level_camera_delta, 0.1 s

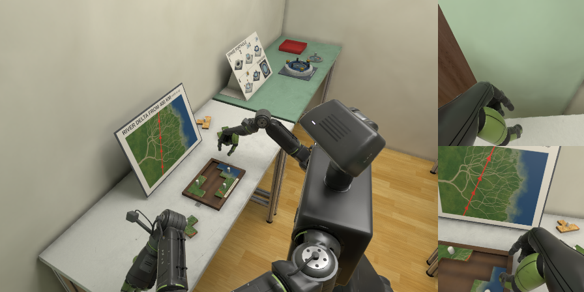R 27 885 1039, -34 87 -37, -77 -3 64, 21, tips 15 22 125, 15 72 126, 7 44 74, -10 40 66, -21 39 60. L -258 862 438, -48 87 12, 22 -1 98, 16, tips 15 -25 125, 15 -68 126, 6 -43 75, -10 -40 66, -21 -39 59. Base. Camera 983, 0 64 77, 100 0 0

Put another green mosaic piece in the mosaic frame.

R500499520500519500499t500500500i500500500m500500500r500500499l500500500 L500500500500500500499t500500500i500500500m500500500r500500500l500500500 B500500500
